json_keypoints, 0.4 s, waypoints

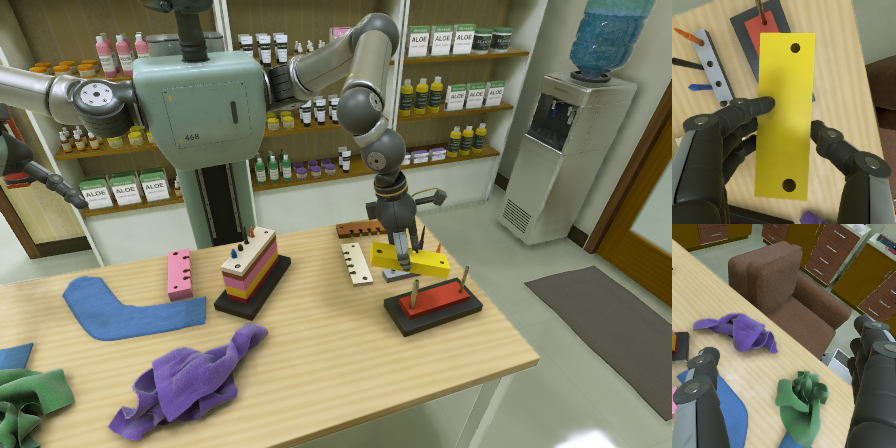R 479 -337 1163, 82 29 -50, 50 -79 36, 126, tips 0 -75 145, 23 74 147, 0 74 147, -23 74 147. L 649 273 987, 13 24 -96, 87 -50 -1, 47, tips 0 32 145, 23 -19 144, 0 -32 147, -23 -30 147. Base. Camera 1118 -110 1481, -73 35 -58, 43 91 1
{"right": {"points": [380.5, -371.4, 1222.9, 442.5, -279.3, 1136.8, 514.9, -394.8, 1189.4], "thumb": [0.0, -75.3, 145.1], "index": [23.0, 73.6, 146.7], "middle": [0.0, 73.6, 146.7], "ring": [-23.0, 73.6, 146.7]}, "left": {"points": [633.6, 244.0, 1102.2, 678.2, 255.9, 986.5, 620.6, 289.3, 986.9], "thumb": [0.0, 32.5, 144.6], "index": [23.0, -19.5, 144.4], "middle": [0.0, -31.8, 147.3], "ring": [-23.0, -30.4, 147.1]}, "base": [0.0, 0.0, 0.000]}

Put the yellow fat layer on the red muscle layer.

{"right": {"points": [380.2, -371.5, 1222.6, 442.3, -279.4, 1136.5, 514.7, -394.8, 1189.2]}, "left": {"points": [658.6, 293.8, 1096.7, 691.0, 320.5, 981.4, 640.6, 331.9, 981.5], "thumb": [0.0, 15.9, 140.0], "index": [23.0, -19.1, 144.3], "middle": [0.0, -19.3, 144.9], "ring": [-23.0, -19.1, 144.8]}}
